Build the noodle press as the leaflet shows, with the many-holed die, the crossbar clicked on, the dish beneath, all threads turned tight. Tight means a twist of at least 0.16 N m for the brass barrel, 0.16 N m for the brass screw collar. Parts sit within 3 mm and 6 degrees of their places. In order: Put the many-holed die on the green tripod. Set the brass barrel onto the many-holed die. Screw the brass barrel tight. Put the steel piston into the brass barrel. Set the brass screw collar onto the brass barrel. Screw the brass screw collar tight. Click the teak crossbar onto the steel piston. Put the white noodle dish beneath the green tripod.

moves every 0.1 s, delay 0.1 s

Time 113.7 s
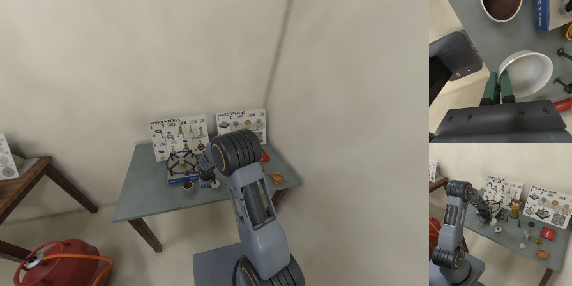C539 R493675372498599515495485599007e516560315

R545510545501492499500
R543514541501492499500
R538518534501494500500
R526520522500497500500
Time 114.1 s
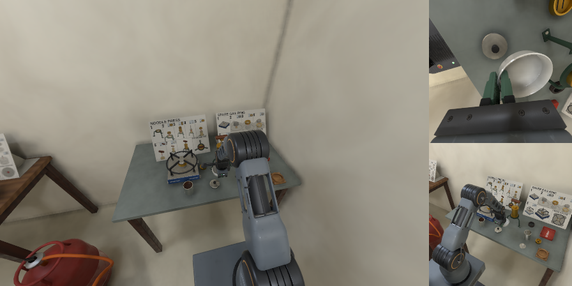C539 R511678389497599515484485598007e526568326

R514519512500498500500
R505511505
R501503502
hold
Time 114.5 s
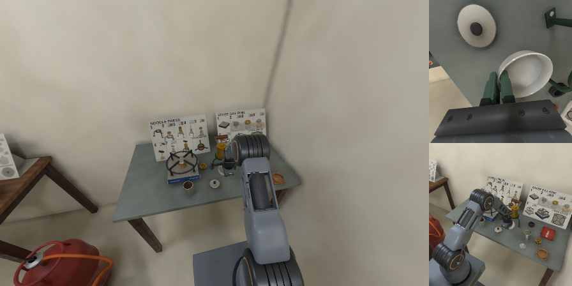C539 R521686397496599515479485597007e530575332

hold
hold
R498505508501500500500
R495511518502500499500
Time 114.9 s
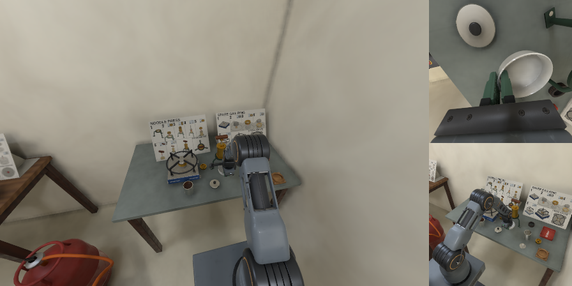C539 R521686397496599515479485596007e530575332

R494513523503500499500
R494513523503500499500
R495513518
R496513513502500500500
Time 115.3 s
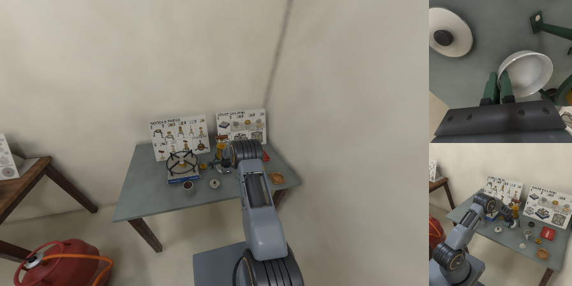C539 R519693407498598518478482596007e528583337

R498511509
R499509505
R500506502
hold
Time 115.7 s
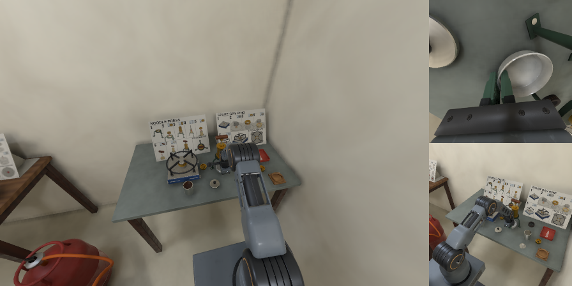C539 R518698410498598519478481596007e527590340

hold
R500500500500501500514
hold
hold
hold
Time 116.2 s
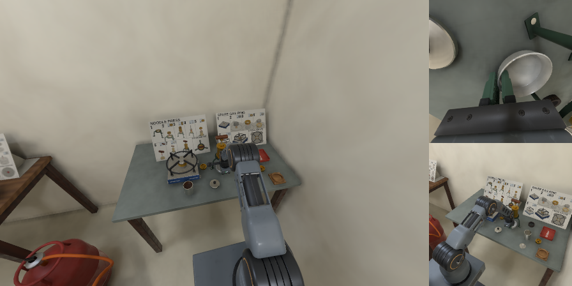C539 R518698411498598520479480596013e527590340

hold
hold
R501489498500501500540
R501479495500506501540
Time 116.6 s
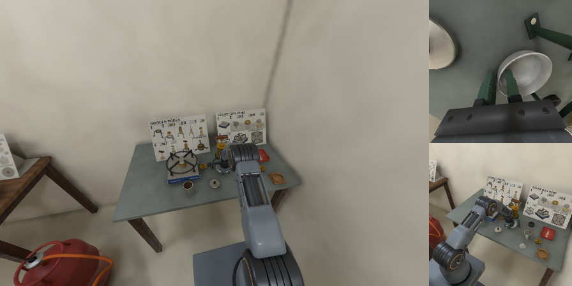C539 R518697410498598519479481596026e527590340

R501480491501519505540
R502488487502532508540
R503491483503541510540
R503491480503546512537
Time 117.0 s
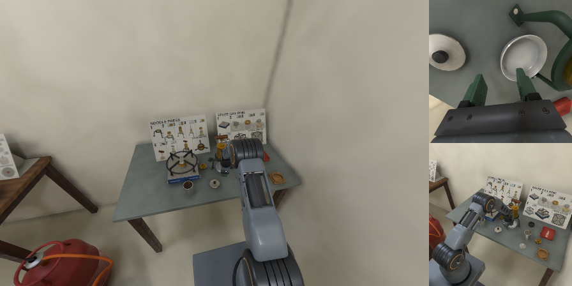C539 R519690406497597523516478596062e528582336

R502489480502548514500
R502489484501547515500
R502489497501544515500
R500489508501540514500
